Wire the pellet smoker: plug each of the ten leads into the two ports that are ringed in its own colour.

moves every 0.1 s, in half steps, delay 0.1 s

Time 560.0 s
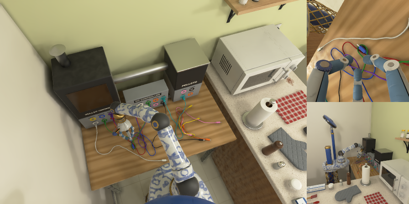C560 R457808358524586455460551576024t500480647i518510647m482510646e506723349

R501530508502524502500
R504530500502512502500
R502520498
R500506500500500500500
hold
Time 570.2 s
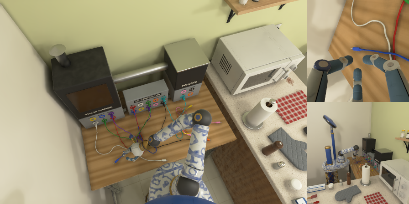C560 R452817330427565481563576516024t500480646i518510647m482510646e558722353

hold
hold
hold
R504492502500496500500
R506484506500492500500
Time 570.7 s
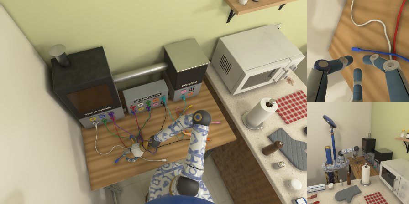C560 R451818329426564481562577516024t500480646i517510647m482510646e559726355

R501484510500484500500
R495490512500476500500
R487496513500468500500e482506507
R481500515500464500500e473518514
R481504517500464500500
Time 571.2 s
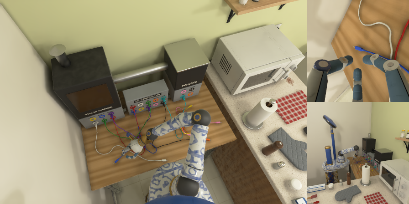C560 R450815332431564466557577529024t500480646i518510647m482510646e558723354

R481506517500464500500
R483508513500466500500
R485510511500472500500
R488512505500480500500
R492512501500486500500
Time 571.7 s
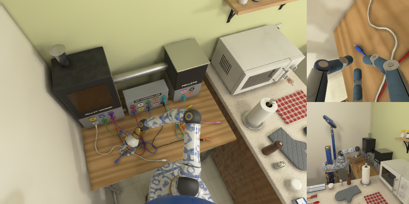C560 R446817335444564447547577544024t500480646i518510647m482510646e548730358

R494508500
R498502500
hold
hold
R489502489i499500500m501500500
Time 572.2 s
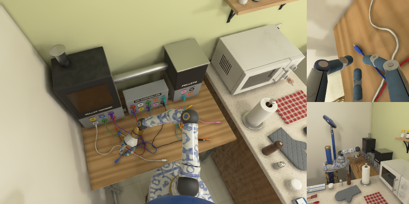C560 R446818335447564445544577546024t500480646i518510647m482510646e545732359

R477504478t500504499i494497498m506497498
R470508470500498500500t500500501i499500500m501500500
R468514468t500499501
R472520470500498500500
R476524474
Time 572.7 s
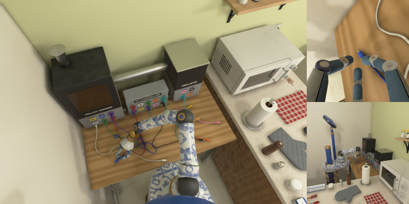C560 R439821329447564444544577547021t500481647i516509646m484509646e539733360

R483528481
R487530489i501500500
R492528493
R496522498
R500512498
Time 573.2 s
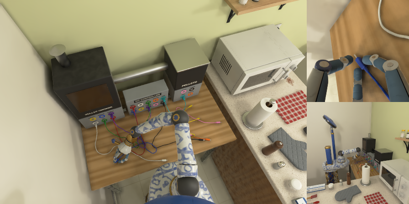C560 R435828325447564444544577547022t500480647i517509646m484509646e533739361

Rm499502501
Ri500503501m499504501
Ri500504502
Rt500504500i489496500m511497500
Ri478491491m521491491
Ri481492491m519492491
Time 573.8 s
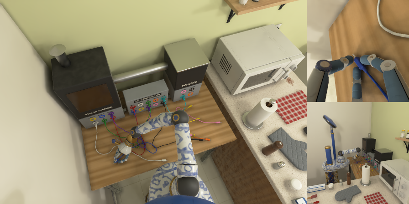C560 R435829325447564444544577547014t500482647i513505647m488505646e533739361

Ri483496492m516496492
Ri484500493m516500493
hold
hold
hold
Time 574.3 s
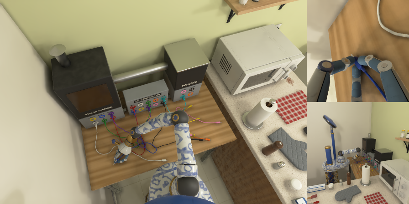C560 R435829325447564444544577547010t500484647i511502646m489502646e533740361

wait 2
R500484502
R498466502e508480497
R492452505500510500500
R483448511500522500500
R477446515500530500500
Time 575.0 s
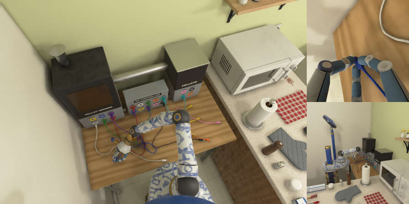C560 R434822326445564447546577545010t500484647i511502646m489503646e534735360

R473450518500536500500
R472456522500538500500
R472460524498538500500
R472464526498538502500
R474468526500538502500
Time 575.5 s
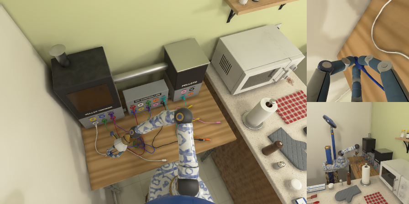C560 R426810332431564468559576527010t500484647i511502646m489503646e535722356

R476470529500540500500
R478472529500540500500
R478476531500538500500
R480478531500538500500
R482478531500538500500
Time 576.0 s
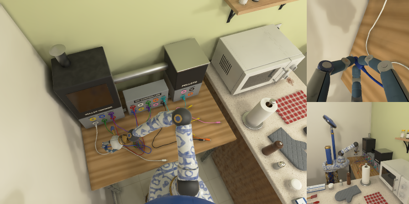C560 R420803341424564494564577504010t500484647i511502646m489503646e532713351

R482480531502538500500
R484482533502538500500e460464465
R486484533500540500500
R486486531500540500500
R488488531500538500500
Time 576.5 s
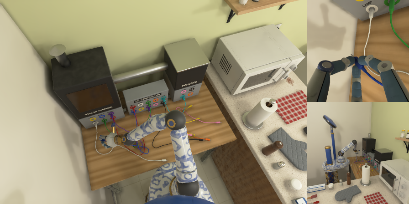C560 R416798350426564521561577482010t500484647i511502646m489503646e523704343

R490490531500538498500
R490492531500538498500
R492494532502540500500
R494496532502540500500
R494498532500538498500
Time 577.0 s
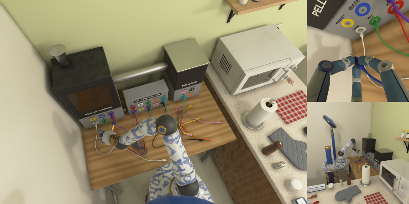C560 R413796360438564546551577462010t500484647i512502646m489503646e512700335

R494502530500538498500
R496506532500540500500
R496506532500540500500
R496508534500538500500
R496514534500538498500
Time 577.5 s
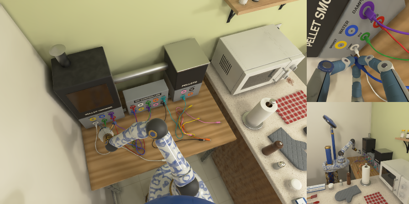C560 R412796369458564564535577446010t500484647i512502646m489503646e501702332

R496516538500534498500
R493516540500528500500
R492514538502516500500
R490512533502506500500
R495506520
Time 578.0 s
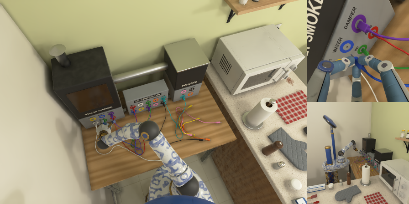C560 R411800380475564572522577439010t500484647i512502646m489503646e492711333

hold
R500498500
hold
hold
hold
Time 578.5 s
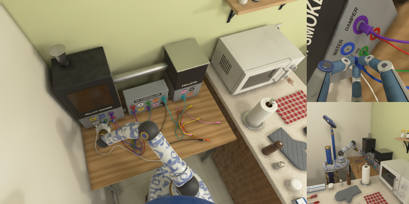C560 R410801381475564572521577440010t500484647i512502646m489503646e492713334

hold
R500500502
R497498512496504498500
R495498522492506497500
R493500522
R495500516498502500500
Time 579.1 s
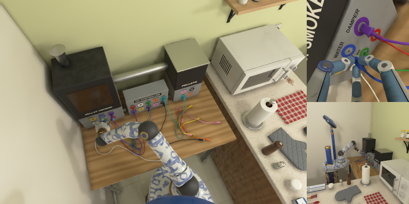C560 R410801384477566571521575437010t500484647i512502646m489503646e491714334

R495500508
R496500506
R497500508
R497500510
R499500512500496502500
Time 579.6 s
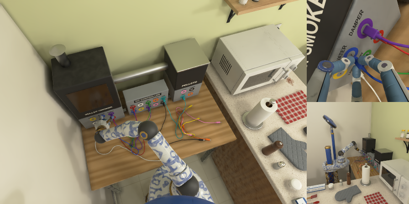C560 R409801386478567571520574436010t500484647i512502646m489503646e491716335

R499500512
R497498512502502500500
R493500508502508496500
hold
R500500506500498502500
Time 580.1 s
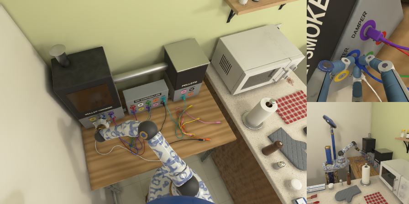C560 R408801388478567571520575436010t500484647i512504647m490504646e490717335

hold
hold
hold
hold
R502500504i489497495m511498495
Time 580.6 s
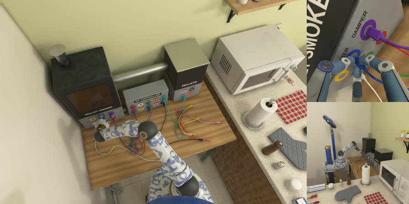C560 R408801388477567571520575436010t500484647i512504647m490504646e490717335

R502500502i496499499m503499499
Rt500499500i500501500m499500500
R500500500t500498500i501501500m499501500
R503498490502498500500t500497500i501501500m499501500
R505498478504496500500t500497500i502501500m499501500
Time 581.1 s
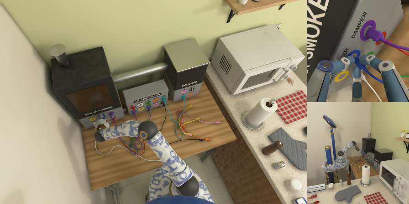C560 R408801388477567571520575437014t500483647i514504647m488505646e491716335

R508496474504496502500i502502499m498502499
R505498480504496502500i502502499
R503498490502498500500i502503500m497502500
Rm498502501
Rt500501500i500502500m498502501
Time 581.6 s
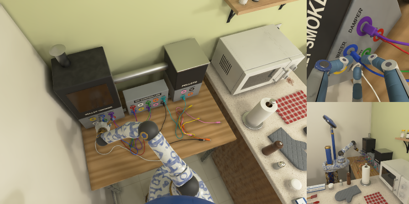C560 R409800384474564572521577440020t500480647i517507646m486507645e491713334

hold
Rt500503500i497500500m502500501
R502500500t500506500i495498500m504499500
Rm504498500
Rt500506500i495498500m505497500
Rt500506500i495498500
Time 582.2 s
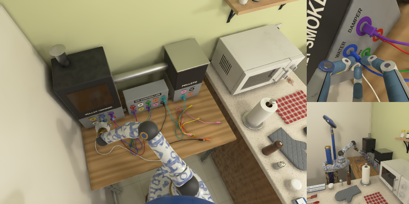C560 R409800383475564572521577439013t500486647i513507647m487508647e491713334

Rt500506500i495498500m505497500
Rt500506500i497498500m505497500
Ri500500499m505497500
Rt500505497i493496496m506497496
Rt500504497i494497497m505497496
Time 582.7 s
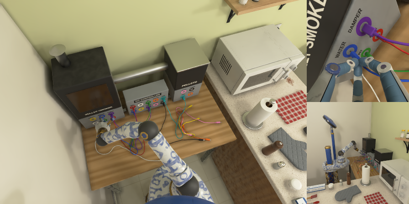C560 R409800383475564572521577439001t500493648i509505647m492505648e491713334

Rt500505498i493496498m505496497
hold
hold
R500500502
R500500504t500511493i486492491m513492491
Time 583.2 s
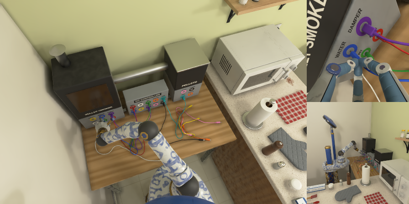C560 R409800383475564572521577439000t500494647i507505647m493505647e491713334

R497500508t500512493i485491490m514491490
R497498510t500513493i485490490m515490490
R497498512t500513493i484489489m516489489
R497496516t500513492i483489488m517489488
R495496518t500514492i482488487m518488487
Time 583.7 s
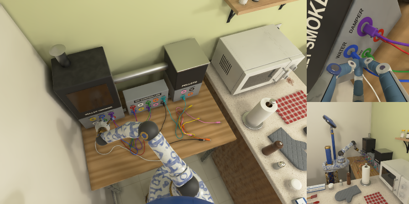C560 R409800384475565572522576439000t500496646i507506647m494505647e491714334

R495496520t500514491i481487486m519487486
R493496520t500514491i480486485m520486485
R493498522t500515491i478485484m521485484
Rt500515490i477484483m522484483
Rt500516490i476484482m523484482
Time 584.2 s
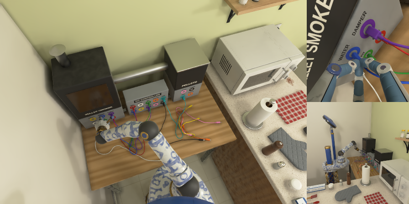C560 R409799386475565572522576439000t500498646i507507647m494506647e491714334

Rt500517489i475483481m524483481
Ri475483480m525483480
R495500514
R498500506t500509493i482487486m517487486
R502498496t500494498i498496495m502496495
R502498494t500484501i509503499m490503499
R502496494t500485501i511506500m489506500
R507486488t500490502i510506502m490506502
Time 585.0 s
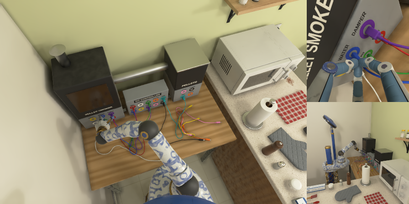C560 R409799385475565572521576439003t500490645i508505645m492505645e492713334

R517476483500502500500i505503501m495503501
R539470482500510500500i501501501
R561470484500518500500
R583476489500524500500
R598484496500530500500
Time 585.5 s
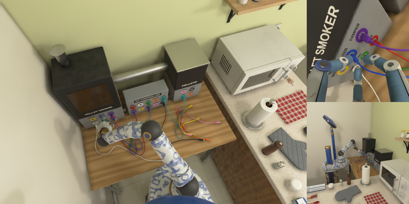C560 R417793381479564574517577438025t500480647i518510647m482510646e496706331

R606492503500532498500
R606498507498532498500
R608502509498532498500e534478500
R610502509500532498500
R608504511500530500500
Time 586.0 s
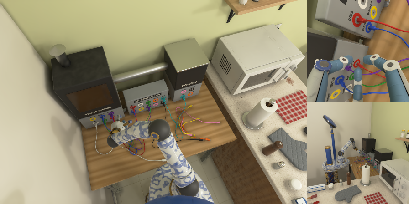C560 R445791382499564577500577436024t500480647i517510647m482510646e505697329

R606508511500530500500
R608510511498530498500
R606510511498528498500
R608510511500528500500
R607510513500530500500
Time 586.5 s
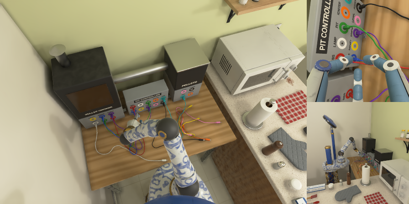C560 R473793385519564574483577438024t500480647i517510647m482510646e514692328

R605510513500530498500e534494506
R606512511500528498500e534496508
R606512511500528500500e534496506
R606512511500528500500
R606514511498528498500
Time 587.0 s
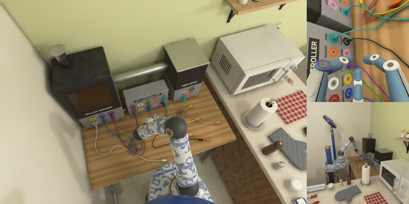C560 R502796388537564567468577444024t500480647i517510647m482510646e523690329

R606514511498528498500
R606514511500528500500
R606514511500528500500
R606514511500530500500
R606516511500530498500
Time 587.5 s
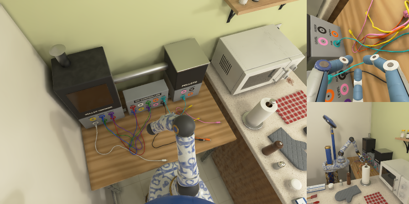C560 R531800390553565555455576454024t500480647i517510647m482510646e531690331

R604518509500528498500e539514521
R606518509500530500500
R606518511500530500500
R604518511500530500500
R604520509500532500500
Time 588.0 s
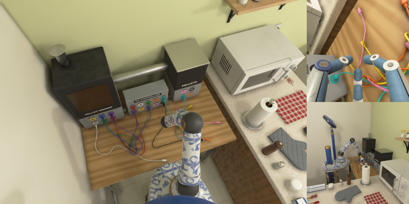C560 R560805392566565538444576468024t500480647i517510647m482510646e541694336

R606522507500534500500
R606526507500534498500
R600528506500534498500e544540529
R588528506500532500500
R572530505500528500500
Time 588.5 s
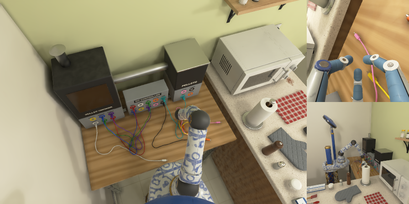C560 R588811394575564516437577486024t500480647i517510647m482510646e551702343

R550528503500516500500
R532524502502506500500
R516514501
hold
R500500500
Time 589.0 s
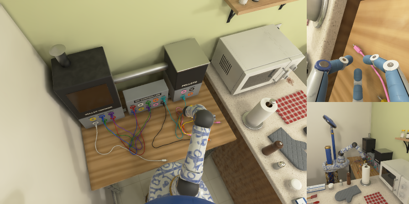C560 R600818394576565506436576496024t500480647i517510647m482510646e557710347

hold
R502500500m501499500
R514500501
R530504502
R540508501500498500500
R542514503
